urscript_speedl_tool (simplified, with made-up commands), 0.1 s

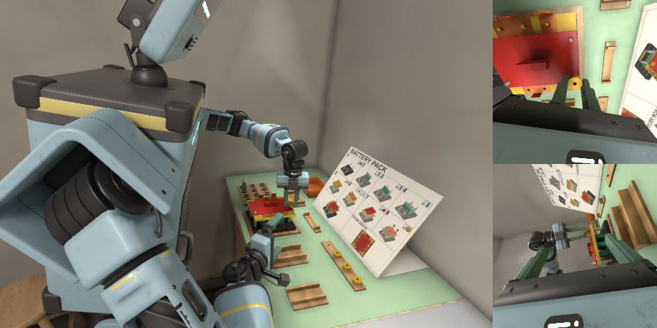R 95 504 635, 54 0 84, 1 100 -1, 110. L 166 529 847, 0 100 0, 100 -1 -9, 25. Base. Camera 633, 0 40 92, 100 0 0

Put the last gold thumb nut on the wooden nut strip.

right: speedl(in_tool([0.000, 0.000, 0.000, 0.00, 0.00, 0.00]), a=5)
right: rq_move(0)
left: speedl(in_tool([0.000, -0.001, -0.007, 0.01, -0.01, 1.87]), a=5)
left: rq_move(221)
set_base([0.000, 0.000, 0.00])
